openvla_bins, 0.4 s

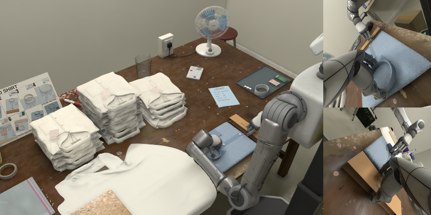R 537 148 1908, -25 55 80, -77 39 -51, 37, tips 12 13 134, 16 85 135, 7 47 78, -11 44 69. L 272 241 1755, -12 60 79, -79 42 -44, 86, tips 10 -1 134, 25 -103 136, 7 -103 136, -11 -98 131. Base. Camera 1373, 0 -76 -65

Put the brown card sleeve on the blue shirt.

128 126 126 128 128 128 105 128 125 128 128 131 128 128 128 128 128 128 128 128 128 128 128 128 128 175 128 128 128 128 128 128 128 128 128 128 128 128 128 128 128
